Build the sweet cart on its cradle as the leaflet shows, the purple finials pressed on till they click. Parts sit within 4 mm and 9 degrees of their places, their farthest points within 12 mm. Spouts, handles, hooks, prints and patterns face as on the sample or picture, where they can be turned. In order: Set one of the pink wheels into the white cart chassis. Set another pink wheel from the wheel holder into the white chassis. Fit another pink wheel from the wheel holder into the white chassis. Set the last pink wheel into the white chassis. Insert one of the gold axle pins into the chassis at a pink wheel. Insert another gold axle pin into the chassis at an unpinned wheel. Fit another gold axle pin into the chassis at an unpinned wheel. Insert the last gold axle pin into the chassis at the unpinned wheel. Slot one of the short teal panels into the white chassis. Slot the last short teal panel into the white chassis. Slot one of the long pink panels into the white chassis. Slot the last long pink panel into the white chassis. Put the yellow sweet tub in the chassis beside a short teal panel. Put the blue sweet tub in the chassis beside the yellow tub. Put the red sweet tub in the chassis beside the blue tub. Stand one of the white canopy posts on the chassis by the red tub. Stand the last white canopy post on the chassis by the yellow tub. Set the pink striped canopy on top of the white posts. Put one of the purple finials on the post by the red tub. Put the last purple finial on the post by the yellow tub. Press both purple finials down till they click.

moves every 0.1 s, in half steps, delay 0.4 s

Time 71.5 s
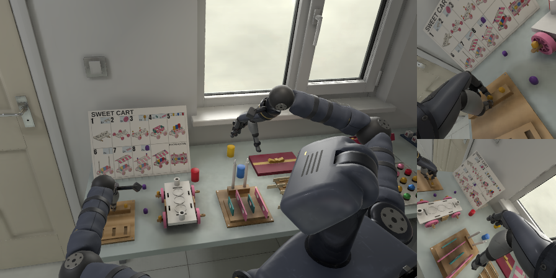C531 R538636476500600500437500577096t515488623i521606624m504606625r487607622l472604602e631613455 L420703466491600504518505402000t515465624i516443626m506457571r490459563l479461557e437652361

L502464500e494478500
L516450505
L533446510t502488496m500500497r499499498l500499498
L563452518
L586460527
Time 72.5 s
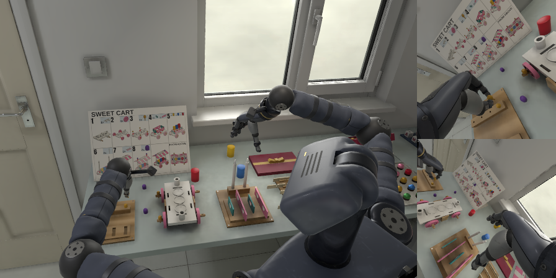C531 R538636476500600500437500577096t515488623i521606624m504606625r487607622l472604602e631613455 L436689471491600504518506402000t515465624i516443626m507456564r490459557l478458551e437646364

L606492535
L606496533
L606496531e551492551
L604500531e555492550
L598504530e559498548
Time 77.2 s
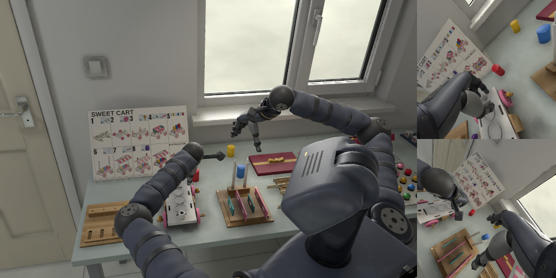C531 R539636476500600500437500577096t515488623i521606624m504606625r487607622l472604602e631614455 L486686486491600501518502402013t515473624i515434625m507456571r490459563l479461558e460644390

L394524465e457508445
L394526465502500500500
L396528465
L404534468
L423538475
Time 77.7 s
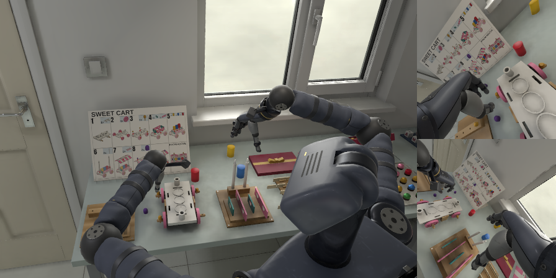C531 R538636476500600500437500577096t515488623i521606624m504606625r487607622l472604602e631614455 L457689477491600503517504402013t515473624i515434625m506456574r490460566l479461560e444646375

L449540485502500502500
L476538493
L494534498
L500520500
hold
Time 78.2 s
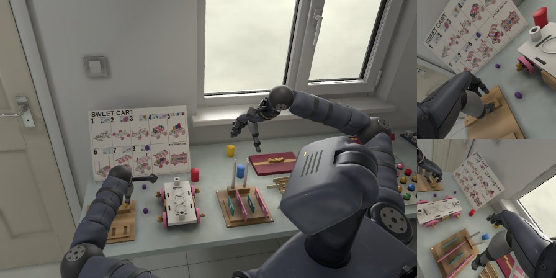C531 R538636476500600500437500577096t515488623i521606624m504606625r487607622l472604602e631613455 L432698469491600503517505402013t515473624i515434625m507456574r490459566l479461560e437649364

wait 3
Lt500495500i500504500
Li500505500
Lt500495500i500505500
Lt500495500i500505500
Lt500495500i501505500
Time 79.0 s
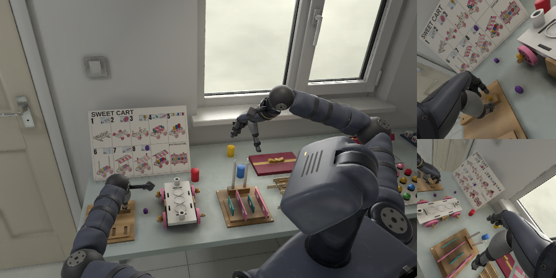C531 R538636476500600500437500577096t515488623i521606624m504606625r487607622l472604602e631613455 L430703468490599504517506402013t515473624i515434625m507456574r490459566l479461560e437652362

Lt500495500i501505500
Lt500499499i500502499
Lt500494498i500505498m500500499r500500499l500500499
Lt501490496i501509496m500500497r500500497l500500497
Lt501487496i502511496l501500497
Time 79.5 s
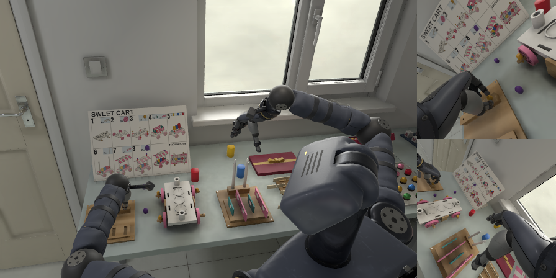C531 R538636476500600500437500577096t515488623i521606624m504606625r487607622l472604602e631613455 L430703468490599504517506402003t515466625i516440626m507456574r490459566l479461560e437652362

Lm500500497r500500497
Lm500500497r500500497l501499498
Lm500500497l501499498
Lt502488496m500500497r500500497l500500498
Lm500500497r500500497l500500498
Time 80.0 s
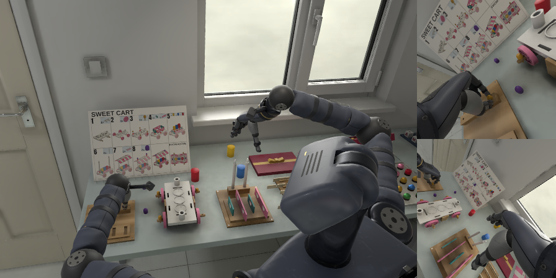C531 R538636476500600500437500577096t515488623i521606624m504606625r487607622l472604602e631613455 L430703468490599504517505402001t515465624i516443625m507456572r490460563l479461557e437652362

L500498500
L500484500m500500497r500499497l500499498
L502468500e496482502
L514460497m500500497l500499498e494478500
L532460494e494482498
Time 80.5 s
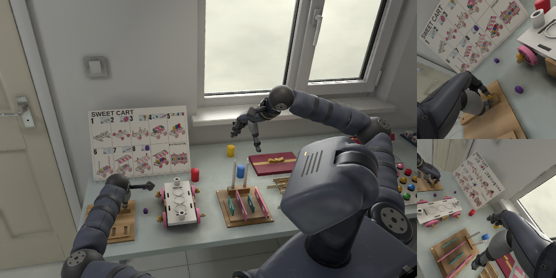C531 R538636476500600500437500577096t515488623i521606624m504606625r487607622l472604602e631613455 L430703468490599504517505402001t515465624i516443625m507456567r490460559l479460554e437652362

L559464492m500499498r499499499l500499499e494484494
L583470489
L597476486
L601478484
L601480486
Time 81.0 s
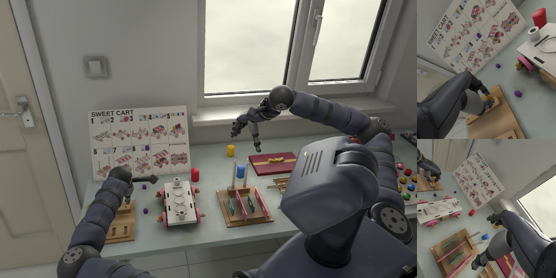C531 R538636476500600500437500577096t515488623i521606624m504606625r487607622l472604602e631613455 L435695467490599504518506402001t515465624i516443625m507456564r490459557l478459551e436649362

L601482486
L601486486e514492527
L603486484e518488533
L603486484
L601490486
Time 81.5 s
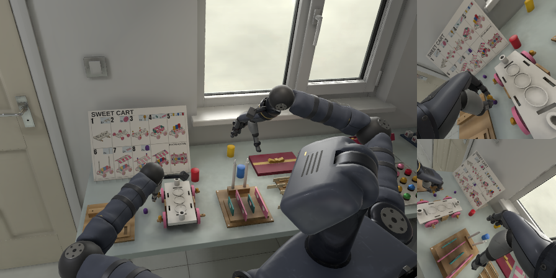C531 R538636476500600500437500577096t515488623i521606624m504606625r487607622l472604602e631613455 L461688464490599504518506402001t515465624i516443625m507455563r490458556l478458551e437647363

L599494486
L591500486
L569512490
L542524495
L520532497
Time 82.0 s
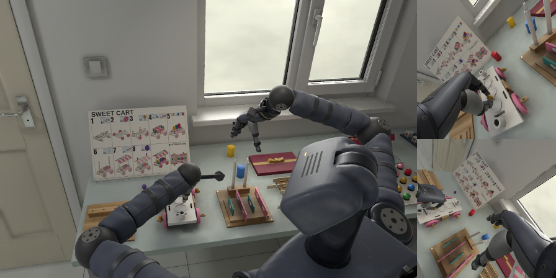C531 R538636476500600500437500577096t515488623i521606624m504606625r487607622l472604602e631614455 L489685460490599504518506402001t515465624i516443625m507455563r490458556l478458551e442646373

L504534498
L500522498
hold
hold
L498510498502500498500
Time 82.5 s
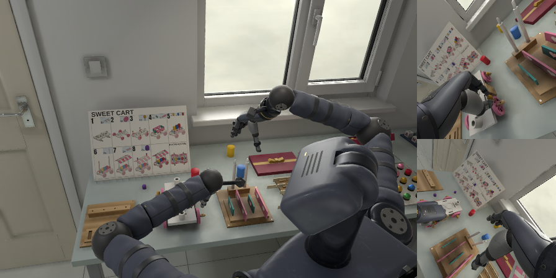C531 R538636476500600500437500577096t515488623i521606624m504606625r487607622l472604602e631614455 L502690458490599504518506402001t515465624i516443625m507455563r490458556l478458551e449649380

L498520496504500496500e491508487
L498518496502500496500
L498510500
L500512500
L500514500
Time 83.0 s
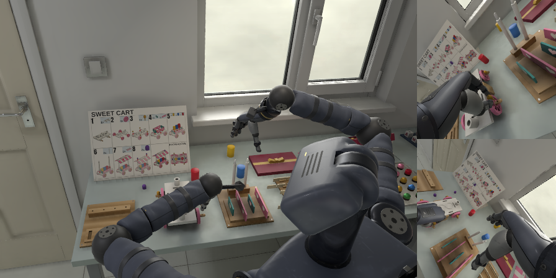C531 R538636476500600500437500577096t515488623i521606624m504606625r487607622l472604602e631614455 L502694457491599505518506402001t515465624i516443625m507455563r490458556l478458551e449651379

hold
hold
hold
L500506500
L500514500
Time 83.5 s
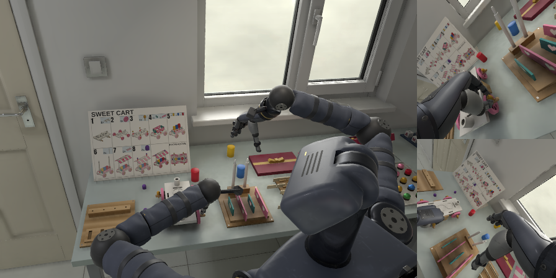C531 R538636476500600500437500577096t515488623i521606624m504606625r487607622l472604602e631613455 L502697457492600505518507402001t515465624i516443625m507455563r490458556l478458551e448653378

L500518500
L500514500
hold
L500502500
hold
hold
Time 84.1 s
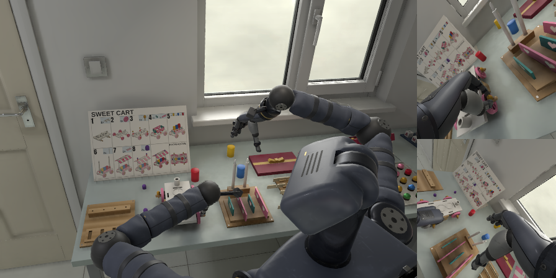C531 R538636476500600500437500577096t515488623i521606624m504606625r487607622l472604602e631613455 L502700457492600505518507402001t515465624i516443625m507455563r490458556l478458551e448654377

Lt503488496i501509497r500499499
Rr500499500
Ri501500500m501500500r500480501l501492504
Ri502500500m502500500r501448487l503463506
Rr502437457l507439486
Ri502500500r502456447l507445457
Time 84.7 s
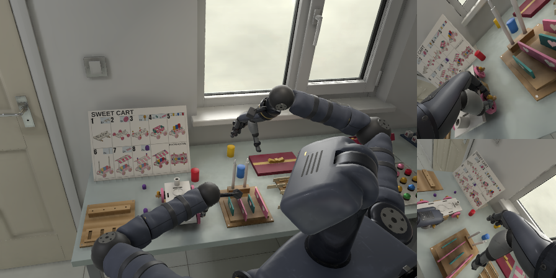C531 R538636476500600500437500577096t515488623i521606624m504606625r487607622l472604602e631613455 L502701457492600505518507402001t515465624i516442625m507455563r490458556l478458551e448655377

Rr502484459l505472452
Rr501498486l501496471
Rr500500498l500501491
Rt500504501i500493501m500496500r500501497l500500497 Lt501492498i501507498
Rt500512501i500485501m500488500 Lt500497499i500502499
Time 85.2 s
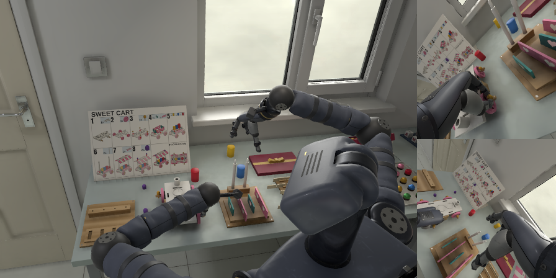C531 R538636476500600500437500577096t515488623i523605624m506606625r489541585l478543590e631613455 L502701457492600505518507402001t516464624i516442625m507455563r490457556l478458551e448655377

Rt500511501i500486501m500488500l500500499 Lt500501500i500499500
Rt500513500i500489500m500488500r500500499 Lt500502500i500498500
R500502500t500512500i500489500m500488500 L500496500t500503500i499497500
R498508500500496500500t500513500i500489500m500488500 L500478498t500504500i499496500
R498516500500492500500t500513500i500489500m500488500 L498458496500502500500t500505500i500495500m500502503r500501504l501502502
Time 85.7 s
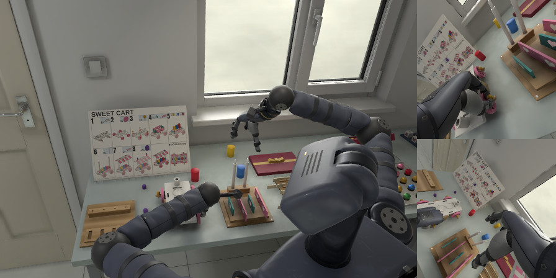C531 R538636476500600500437500577092t515492624i524598626m506602625r490540567l479539560e631613455 L502701457492600505518507402002t516465624i516442625m507455563r490457556l478458551e448655377

R496520500500490500500t500512500i500488500m501488500 L483442489500506498500i500496500m500501503r500501503l501503503
R496522498500488500500t500510500i500488500m501488500 L463436478498508498500t499502500m500501508r500502507l500501504
R494528498500486500500t500509500i500487500m500488500 L436442464498510498500t499501500m500500504r500501504l500501503e450462443
R492532499500482500500t500509500i500494500m500489500 L417454453496510496500e441466420
R492536499500482500500t500509500i500495500m500495500 L407466446496510496500m499501504r500500502l500500502e442474406
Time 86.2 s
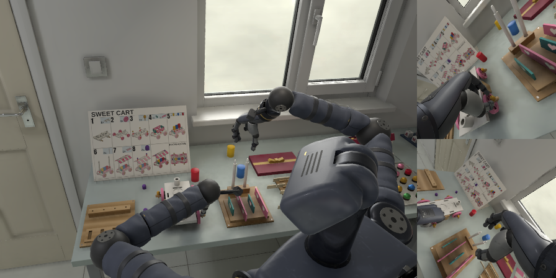C531 R538638476500600500434500575054t515512624i524579626m506582625r490540566l479539560e631615456 L502696457492600506517507402009t516470624i515437625m507455563r490458556l478459551e448653377

R494536500500482500500t500503500m500496500 L405474444496512496500r500500502l501500502
R494536500500480500500t500504500 L405478444496512496500r500500502
R494536500500480500500t500505499i499497499m500496499r500500499 L405480444498512498500m500499502r500500502l501500502
R494536500500482500500t500502500i500500499m500499500r500499500 L405482444498512498500r500500502
R494536498500482500500 L405482444496512496500l500500502
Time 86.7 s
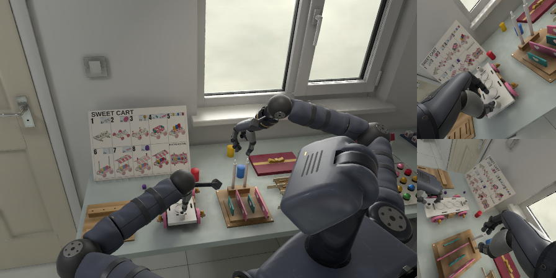C531 R536646476500600500424500565024t515526624i524565626m506565625r490540566l479539560e633619456 L484682447495600504509505400011t515472624i515434625m507457570r490459562l478461556e435644360

R494536500500482500500e506512500 L407482446496512496500
R492538499500480502500 L413482448496510498500
R492538499500480502500i500500501r500501500 L430486460496508500500
R494538500500482500500 L452490471498506500500
R494536502500482500500 L475496486
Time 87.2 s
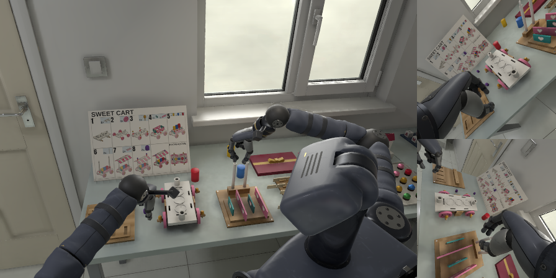C531 R535656476500600500414500551017t515531624i524563625m506563625r490540566l479539560e634625457 L459677432499600502497502400011t515472624i516434625m506457574r490459566l479461559e427642333

R494536500500482500500
R494536500500482500500 L500500500
R494536500500480500500
R494536500500480500500
R492538498500482500500
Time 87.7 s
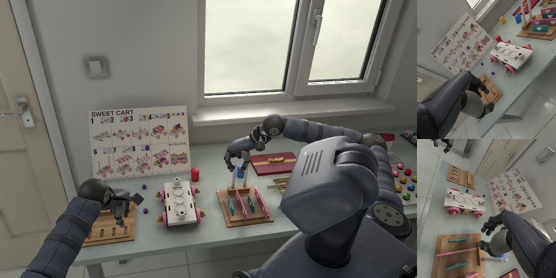C531 R533666476500600500406500535018t515530624i524563626m506563625r490540566l479539560e634630457 L443674422500600501491501400011t515472624i516434625m506457574r490459566l479461560e426640320

R492536499500482500500
R494536500500480500500
R494536500500480500500
R494538500500482500500
R494538500500482500500e494510502
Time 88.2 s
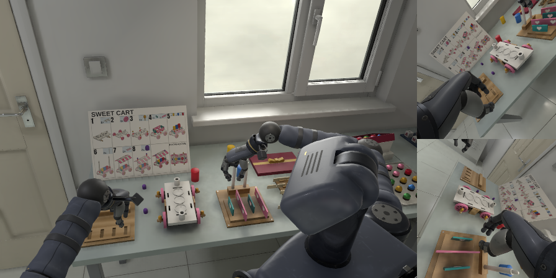C531 R531676476500600500402500517018t515530624i524563626m506563625r490540566l479539560e633635458 L443674422500600500491500400011t515472624i516434625m506457574r490459566l479461560e426640321

R496536500500482500500e492514501
R496534500500482500500e490520501
R496536498500482500500e490516501
R496532500500484500500e490514501
R498526500500486500500
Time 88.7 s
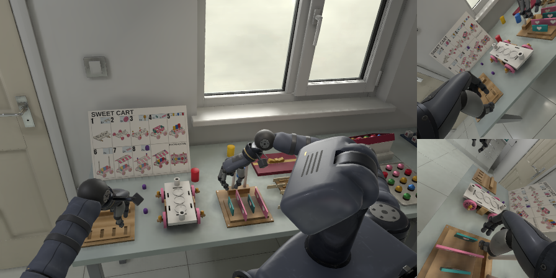C531 R529687476500600500400500499018t515530624i524563626m506563625r490540566l479539560e630640459 L443674422500600500491500400011t515472624i516434625m506457574r490459566l479461560e426640321

R500522500500490500500
R500520500
R500520500
R500520500
R500518500
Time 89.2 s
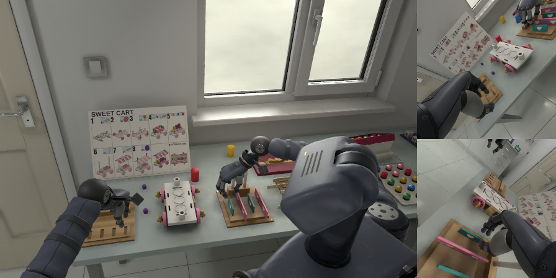C531 R528695476500600500401500484018t515530624i524563626m506563625r490540566l479539560e627644459 L443674422500600500491500400011t515472624i516434625m506457574r490459566l479461560e426640321

R500514500
R500508500
hold
hold
R500500498500498500500
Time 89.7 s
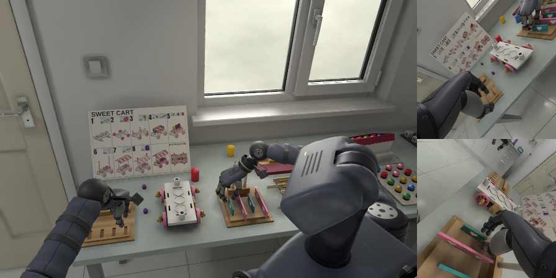C531 R528701476500600500402500482018t515530624i524563626m506563625r490540566l479539560e626647459 L443674422500600500491500400011t515472624i516434625m506457574r490459566l479461560e426640321

R500500496
R500500496500498502500
hold
R502500500500500500500
hold
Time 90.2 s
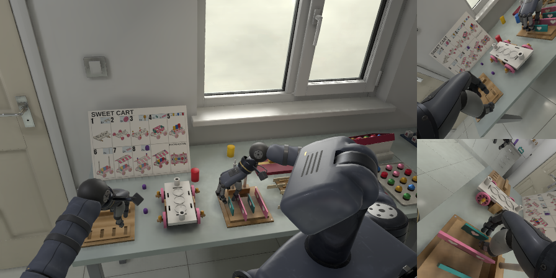C531 R528702475500600500402500481018t515530624i524563626m506563625r490540566l479539560e626647459 L443674422500600500491500400011t515472624i516434625m506457574r490459566l479461560e426640321

Rt500505500i500494500m500495500
hold
Rt500505500i500493500m500494500
Rt500505500i500493500m500494500
Rt500505500i500493500m500494500
Rt500505500m500494500
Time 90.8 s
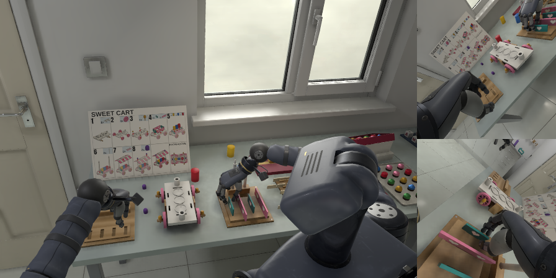C531 R528702475500600500402500481014t515532625i524561626m506561626r490540566l479539560e627648459 L443674422500600500491500400011t515472624i516434625m506457574r490459566l479461560e426640321

Rt500503499i499496498m500499499
Rt501509497i498494498m499497498r500500498l500500498
Rt501515494i498493496m499495496r500500497
Rt502516494i498492497l501500497
R500496500i498490497m500493497r500500497l501501497
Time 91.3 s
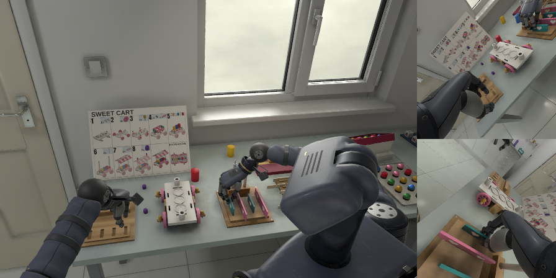C531 R528702475500600500402500481002t515536625i525553627m507554626r490540566l479539560e627647459 L443674422500600500491500400011t515472624i516434625m506457574r490459566l479461560e426640321

R500482500r500500497
R498468500500504500500t501514495i497489496r500500497l500500498
R492466501500514500500t501515495r500500497l500500498
R486470505500524500500
R478474507500530500500i497492497r500501497l500501498
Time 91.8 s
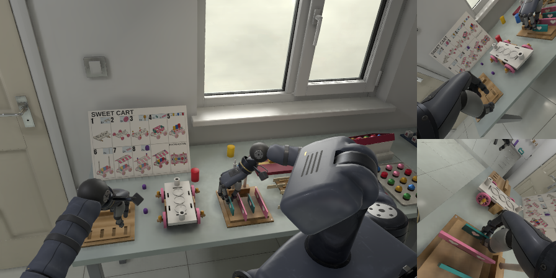C531 R528701475500600500402500481000t516538624i525553627m506554625r490540563l479540556e627647459 L443674422500600500491500400011t515472624i516434625m506457574r490459566l479461560e426640321

R469476508500534500500e482476507
R465478510500536500500e480476507
R463478512502538502500r499501498l500501498e476480506
R463482512502538500500e472484506
R463484512500536500500e468486506
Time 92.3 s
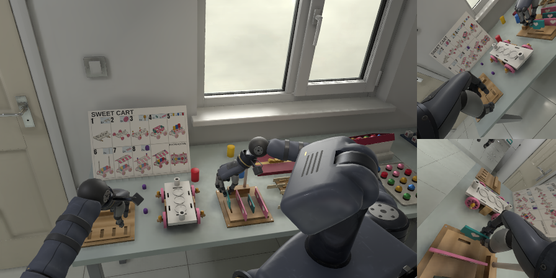C531 R524693476500600500400500500000t515538624i524552626m507553626r490541559l479540553e626644459 L443674422500600500491500400011t515472624i516434625m506457574r490459566l479461560e426640321

R463484512500536500500e464486506
R463484510500536500500r500502499e458488505
R463484510500538500500e456484505
R461484512500538500500 Le500496502
R461486512500536500500
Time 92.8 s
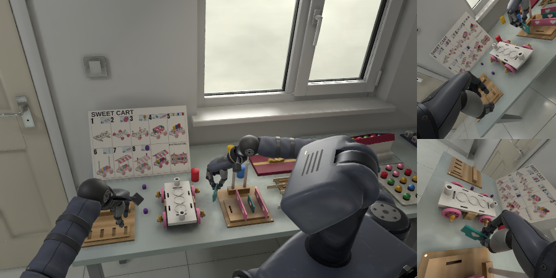C531 R515688480500600500406500533000t515538624i524552626m507553626r490542556l478541551e618638461 L443674422500600500491500400011t515472624i516434625m506457574r490459566l479461560e426639321

R461486512500536502500
R463488512500538500500
R461486512502538500500
R461486510502536500500
R461488510500536500500
